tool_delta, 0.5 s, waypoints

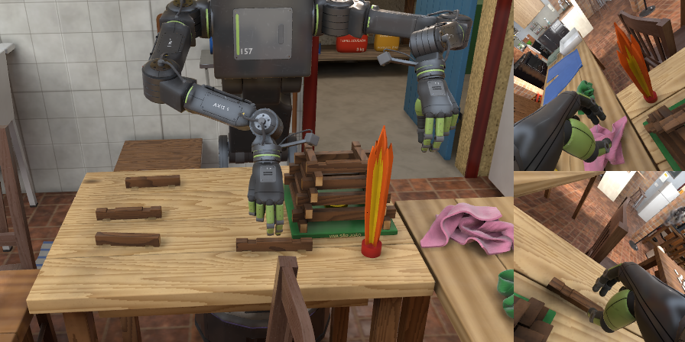R 31 668 1027, 0 100 0, 0 0 -100, 27, tips 15 26 124, 24 68 125, 6 68 125, -10 40 66, -21 39 60. L 372 512 1119, 0 100 1, -7 -1 100, 30, tips 15 -24 124, 24 -69 125, 6 -70 125, -10 -40 66, -22 -40 59. Base. Camera 733, 0 46 89, 100 1 0

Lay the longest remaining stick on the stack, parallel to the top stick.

R501501531499501501498t500503500i500497500m500497500r500499500l500500500 L500500500500500500499t500499500i500500500m500500500r500500499l501500500 B500500500
